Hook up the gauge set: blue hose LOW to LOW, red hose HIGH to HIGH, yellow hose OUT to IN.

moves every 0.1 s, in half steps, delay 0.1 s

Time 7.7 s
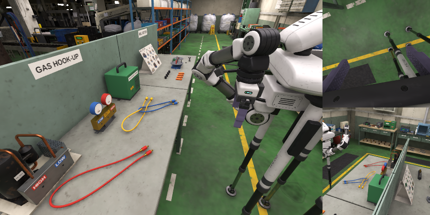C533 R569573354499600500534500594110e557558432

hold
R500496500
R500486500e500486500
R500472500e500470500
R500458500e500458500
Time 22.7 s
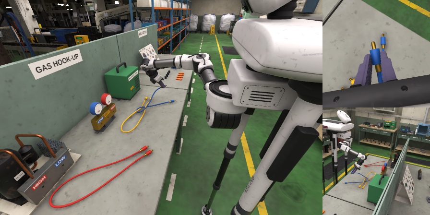C533 R506615508549581532555500417018e559557450

R466418492505482496500
R474416489505478494500
R475416487505476494500
R477414488505476494500
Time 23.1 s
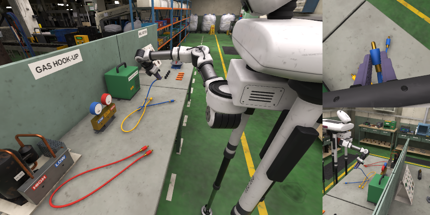C533 R499597506546578542567500426018e555547447

R476414491506478494500
R472414498508480493500e490476488
R467416502510482491500e481492493
R468416506510484491500
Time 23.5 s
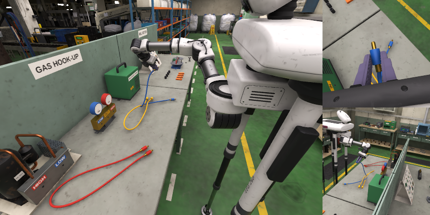C533 R494579505542573553578500438018e555538443

R467414508512486492500
R466414511514486491500e468480485
R464418513514488491500e464492490
R461420516512488492500e460488485
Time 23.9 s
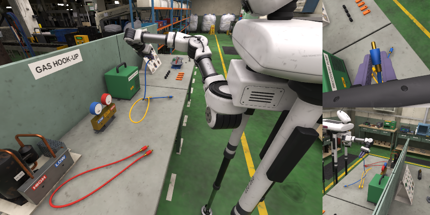C533 R486561507541565564584500446018e548534440

R461418516514488491500e456480480
R463420516515490493500
R467430514513492494500
R475448514509494495500
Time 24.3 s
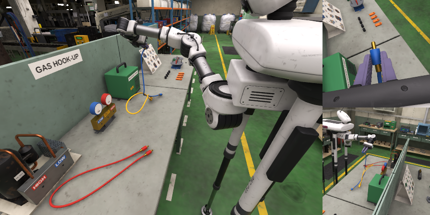C533 R478544510539557573588500453018e539531437

R486470509506496498500
hold
R500498500
R500500500500500500500
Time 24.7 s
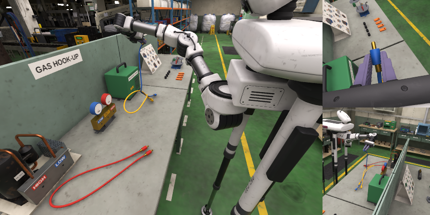C533 R476538512538553575589500455018e534530434

hold
hold
hold
R500502500
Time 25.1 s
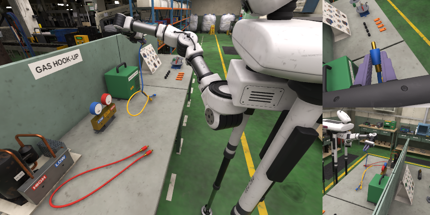C533 R476538512539553576589500455018e534530434

hold
hold
hold
hold
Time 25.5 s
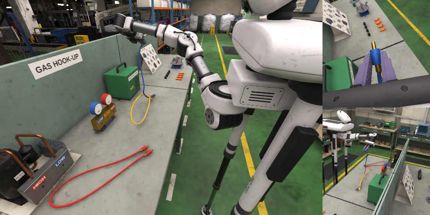C533 R476539512539553575589500455018e534530434

hold
hold
hold
hold
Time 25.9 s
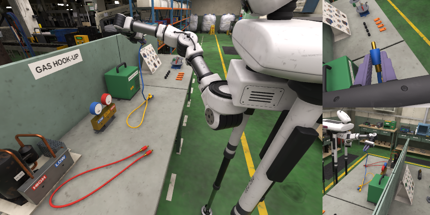C533 R476539512539553575589500455018e534530434

hold
hold
R494500473500492500500e522504510
R485502446498482501500e542500514
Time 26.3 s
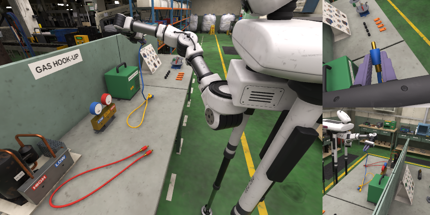C533 R476539511538553576589500455018e534530434

R478502423498474501500e551494509
R474502410498470501500e548502512
R471504400496468501500e539520519
R471506398496466501500e529526520
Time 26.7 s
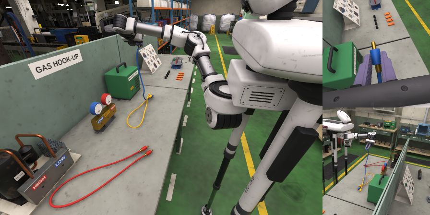C533 R471539494522553582597500474018e544530437

R471506398496466501500e521516512
R470506396496466501500e514504506
R469506394496466499500e509500501
R469508394496466499500e503502501
